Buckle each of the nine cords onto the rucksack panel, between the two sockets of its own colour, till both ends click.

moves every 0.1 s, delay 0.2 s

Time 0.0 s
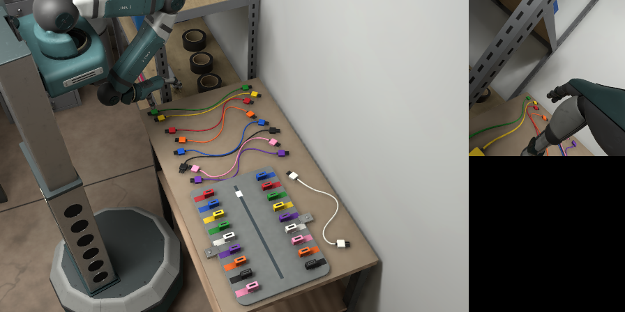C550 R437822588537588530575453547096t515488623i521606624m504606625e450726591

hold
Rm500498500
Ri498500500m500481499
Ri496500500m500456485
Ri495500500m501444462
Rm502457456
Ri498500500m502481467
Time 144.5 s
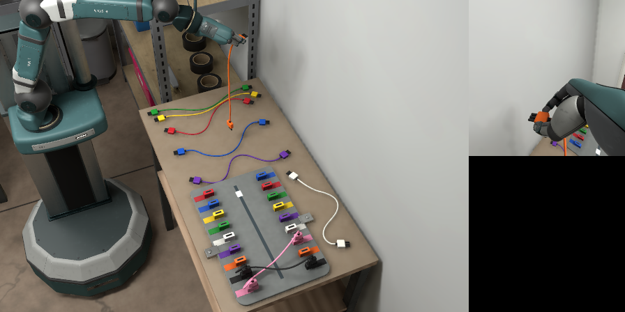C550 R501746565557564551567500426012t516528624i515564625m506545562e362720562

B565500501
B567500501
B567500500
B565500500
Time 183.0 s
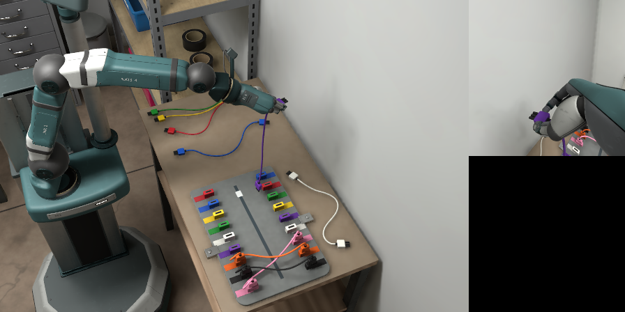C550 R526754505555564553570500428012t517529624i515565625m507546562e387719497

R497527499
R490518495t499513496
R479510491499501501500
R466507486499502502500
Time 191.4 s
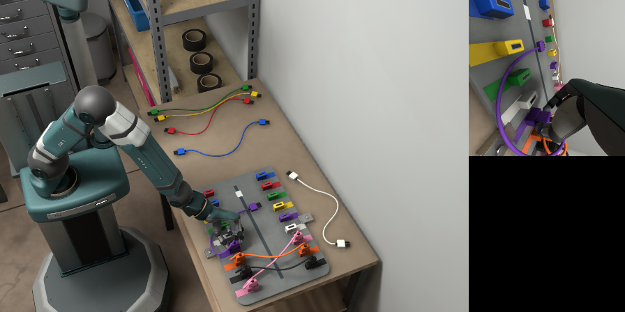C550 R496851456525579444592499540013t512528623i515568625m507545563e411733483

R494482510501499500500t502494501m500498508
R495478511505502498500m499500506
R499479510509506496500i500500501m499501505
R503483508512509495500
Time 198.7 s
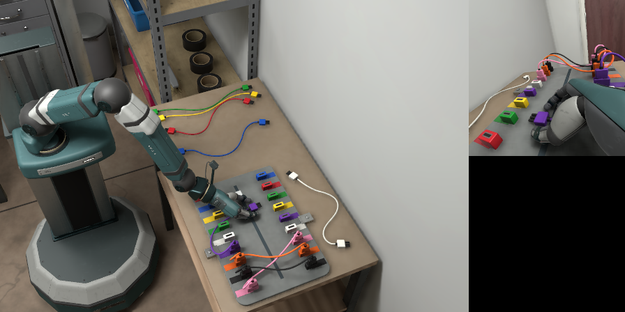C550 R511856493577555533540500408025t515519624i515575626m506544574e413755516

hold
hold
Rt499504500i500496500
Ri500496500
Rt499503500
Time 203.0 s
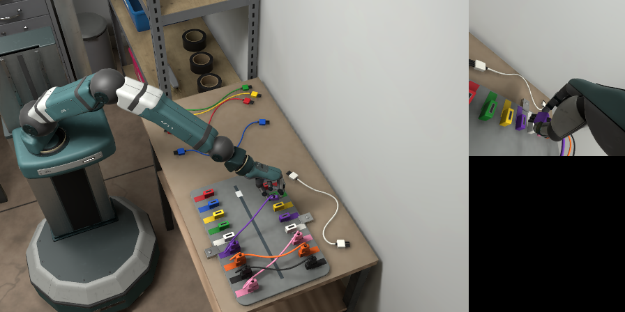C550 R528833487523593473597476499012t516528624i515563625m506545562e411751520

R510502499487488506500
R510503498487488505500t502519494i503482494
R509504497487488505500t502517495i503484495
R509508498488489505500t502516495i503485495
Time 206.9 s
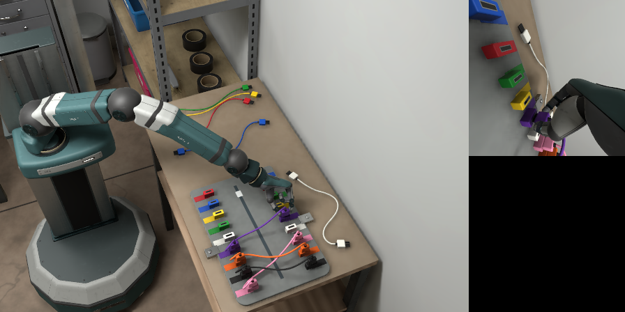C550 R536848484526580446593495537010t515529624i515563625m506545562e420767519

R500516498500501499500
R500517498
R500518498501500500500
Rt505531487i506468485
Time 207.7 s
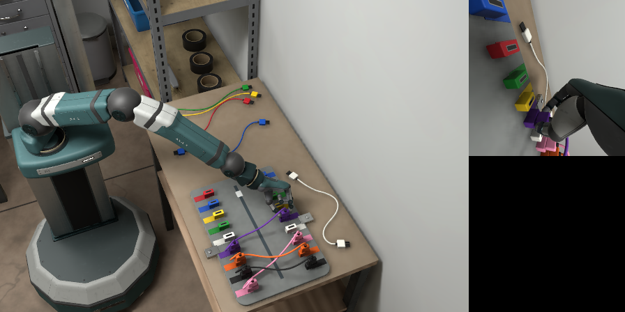C550 R536850484530579446593490536010t513530623i515563625m506545562e420767519

R499505499t502511497i502488496
R499504499t500499500i500501500
R499503498500500501500t500497500i501502500
R500501498t500495500i501503500
R499499499t501490501i500508500m500499504
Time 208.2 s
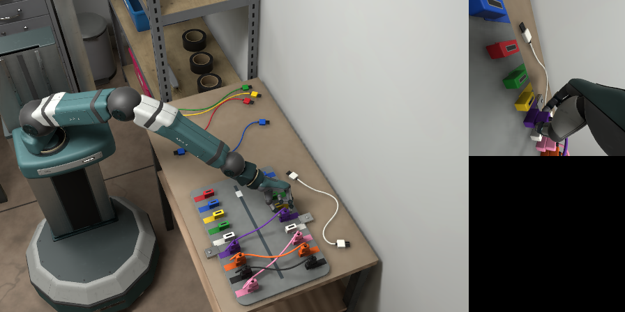C550 R536850484529579446593491536011t513529623i515565625m506545562e420766519

R497491504i499509500m500499506
R494483511500499500500t501495501i499506500m500500507
R493476520500497500500t501498500i500501500m500500506
R494476529499495501500t501500500m500500506
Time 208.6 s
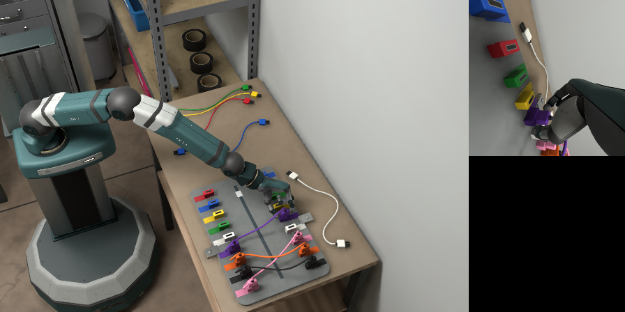C550 R535849484528579446593491536023t514521624i515573626m506544566e419765519

R498483540499493501500
R502492547499492501500
R503498551498491501500m500500501
R503501552498490501500
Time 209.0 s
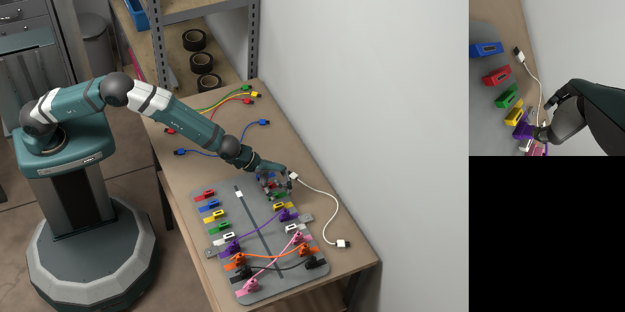C550 R533840496532579447590492543025t515519624i515574626m506544573e416756524

R504503553498490502500
R504503552498491502500
R504503552498491501500
R503503552498491501500
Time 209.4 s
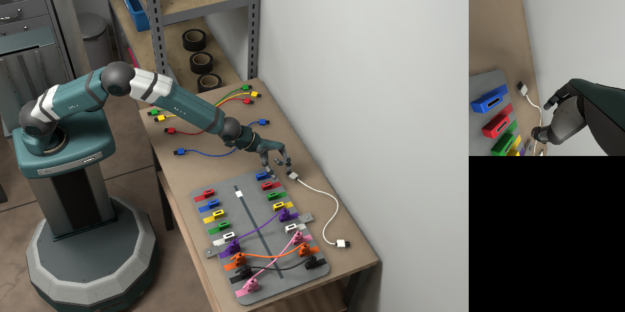C550 R535840519538578450583496555025t515520624i515574626m506544574e416754533

R503503548499492501500
R503503542499493500500
R502502533499494500500
R501501524499496500500
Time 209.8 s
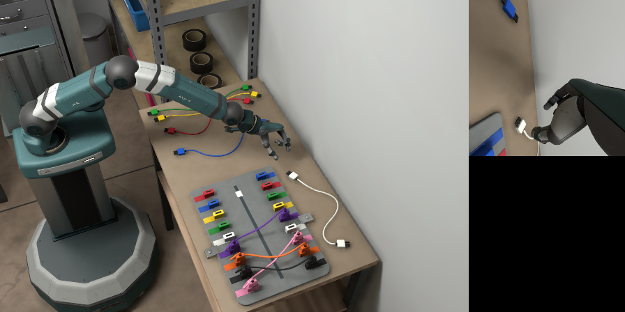C550 R537841540543577453575499566025t515520624i515574626m506544574e417756541

R500501513
R500500505500499500500
hold
R500500500
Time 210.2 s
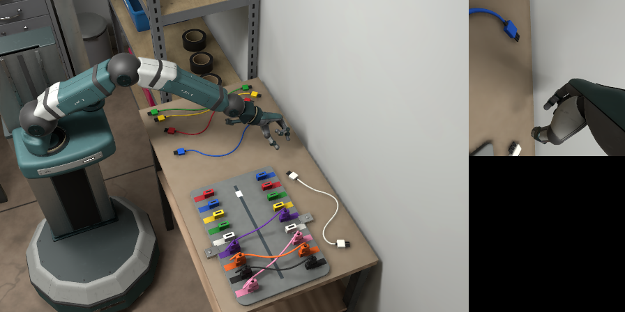C550 R538842550546577455571499571025t515520624i515574626m506544574e418757545

B501500500
B510500500
B525500500
B539500501
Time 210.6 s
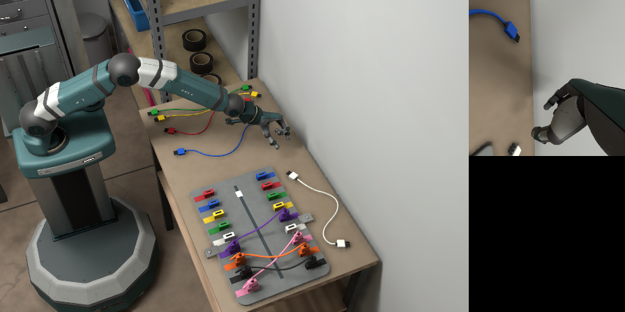C550 R538842551546577455571500571025t515520624i515574626m506544574e418757545

B547500501
B546500501
B536500500
B519500500
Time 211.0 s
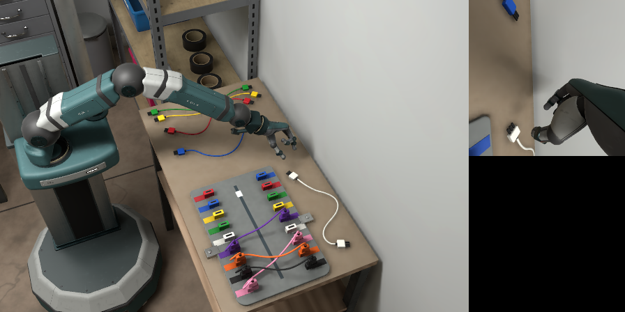C550 R543842537546577455571500571025t515520624i515574626m506544574e424757532

hold
hold
hold
hold
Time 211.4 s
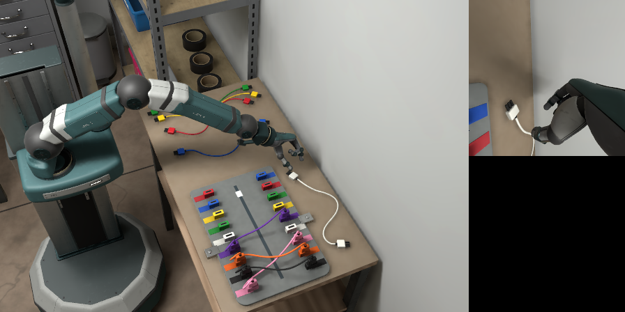C550 R547842528546577455570500571025t515520624i515574626m506544574e427757522

hold
hold
R499510499
R499521498
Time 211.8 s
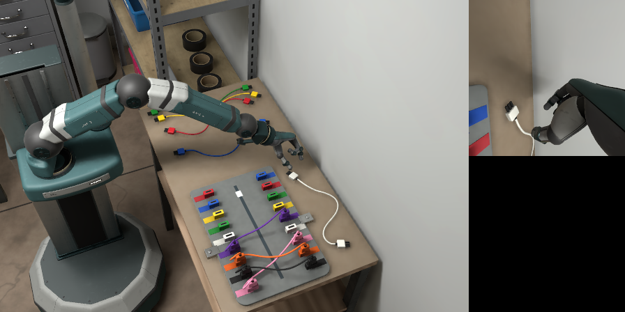C550 R547842528546577455570500571025t515520624i515574626m506544574e427757523

R500530498
R500533499
R499528499
R499520499
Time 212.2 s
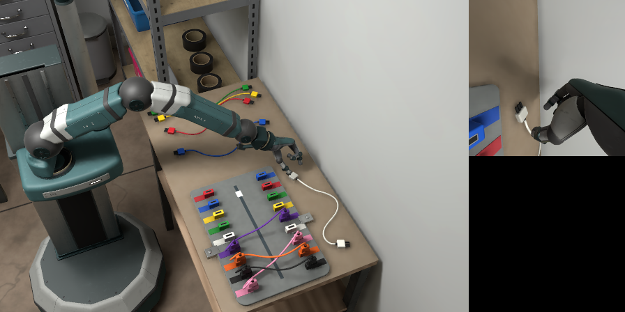C550 R547850528546577455571500571025t515520624i515574626m506544574e429761523

R499511500500500500500
hold
hold
Rt501505500i500495500
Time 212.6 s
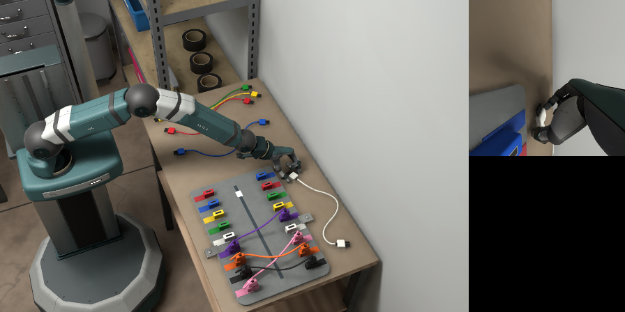C550 R547859527546577455571500571025t515519624i515574626m506544574e432766523

hold
Rt501505500i500494500
Rt501505500i500494500
Ri500494500
Rt501505500i501493500
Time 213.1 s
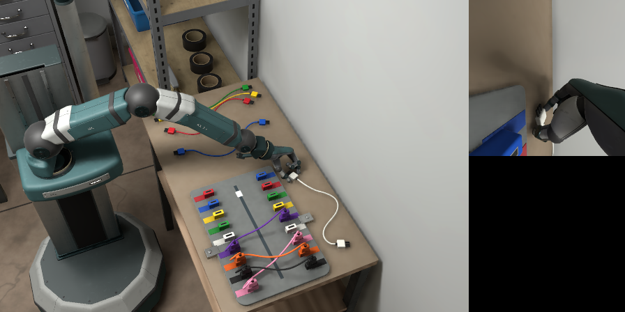C550 R547859527546576455571500571020t514523624i515571626m506544574e432766523

Rt501505500i501493500
Rt501505500i501492500
Rt500501500i500495499
Rt501502499i501494498m500500499
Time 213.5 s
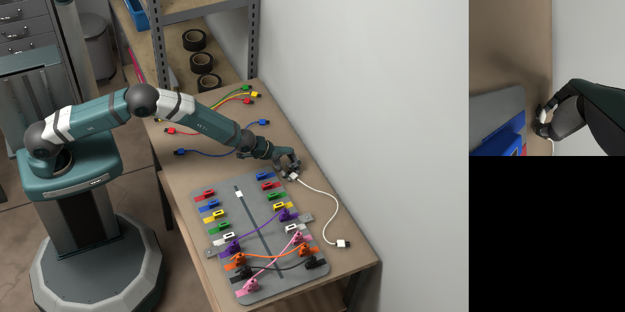C550 R547859528546576455571500571013t515527625i515566626m506544574e432766523

R500502500m500500498
R500502505502502503500t501503499m500500497
R500502510506504506500i501496499
R501501513509506508500
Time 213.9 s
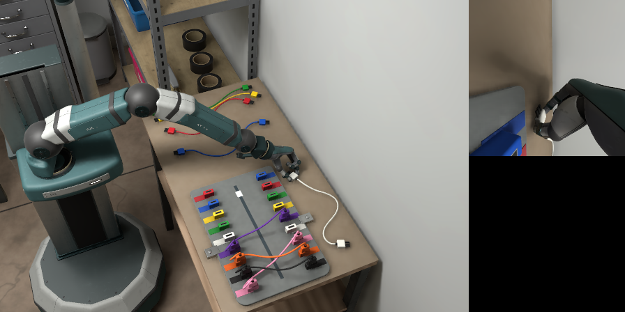C550 R547859528546576455571499571013t514526624i515564626m506544573e432766523

R502502512510509509500
R502502510512511509500
R502502509512512509500
R501502508512513508500
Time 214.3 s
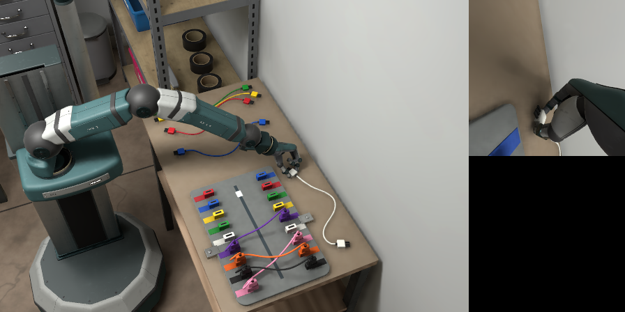C550 R547858532534585461577499564013t514525624i515563625m506544571e433769524

R501503507512514507500
R501503506512514506500
R501503505512514506500
R501503505512515505500
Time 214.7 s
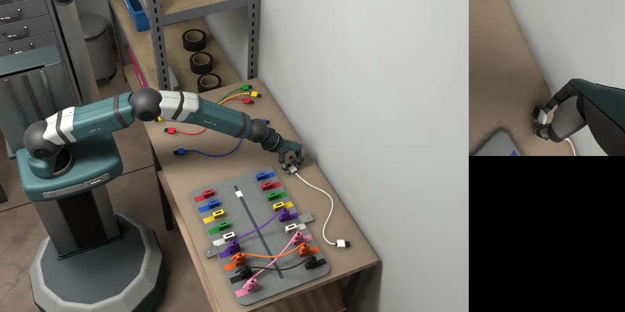C550 R547858535518594472588498548013t513525624i515563625m506544571e434773524

R500503505512515504500
R500503505512515503500
R500503504512516502500
R500503503513516501500
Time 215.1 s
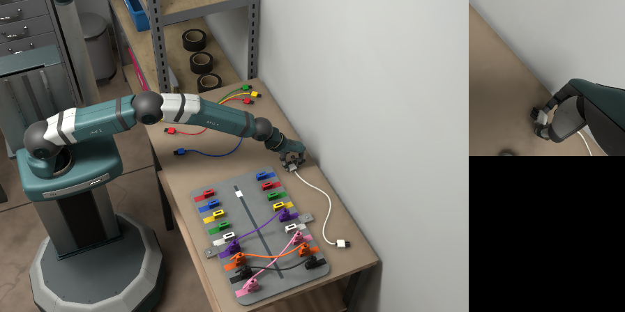C550 R547858537506599487596497528013t512526624i516563626m506544571e435775524

R500504503513516501500
R500504503512515500500
R499504503512515499500
R499504503513515499500
